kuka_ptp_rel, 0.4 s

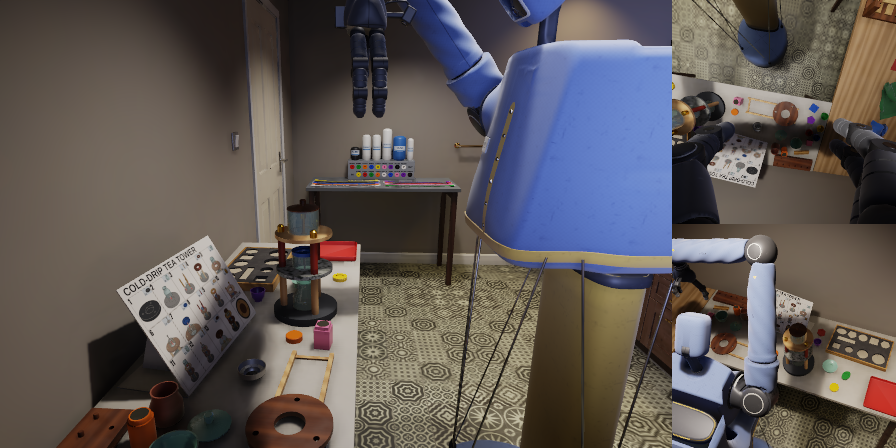R joints 141 -5 -96 99 -68 48 107, 487 297 665, 0 0 -100, -7 100 0, 129, tips 0 -77 177, 15 74 178, -15 74 178. Torso joints 779. Base. Camera 517 1047 661, 2 -96 -27, -100 -2 -1

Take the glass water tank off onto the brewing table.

PTP_REL {A1 -2.55, A2 7.76, A3 -3.53, A4 8.87, A5 2.13, A6 -4.50, A7 -5.53}
GRIP(118.2)
SET_thumb({thumb_x 0.0, thumb_y -1.1, thumb_z 0.6})
SET_index({index_x 0.0, index_y -0.5, index_z 0.4})
SET_middle({middle_x 0.0, middle_y -0.5, middle_z 0.4})
